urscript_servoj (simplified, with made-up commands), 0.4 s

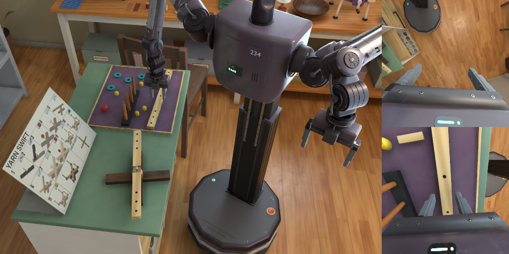R joints 55 122 -129 123 -19 -13 49, 53 -458 881, 1 0 -100, -41 91 0, 47. L joints 15 140 3 124 -74 51 126, 330 359 1291, 0 0 -100, 0 100 0, 110. Torso joints 854. Base. Camera 1098 418 2084, -58 -38 -72, -56 83 1
right: servoj([0.9522, 2.1356, -2.2501, 2.1470, -0.3355, -0.2265, 0.8626])
right: rq_move(147)
left: servoj([0.2568, 2.4365, 0.0603, 2.1661, -1.2943, 0.8874, 2.2050])
left: rq_move(0)
set_torso([0.854])
set_base([0.000, 0.000, 0.0000])

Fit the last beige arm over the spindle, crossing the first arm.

right: servoj([0.9523, 2.1333, -2.2480, 2.1509, -0.3383, -0.2313, 0.8671])
set_base([0.000, 0.000, 0.0001])
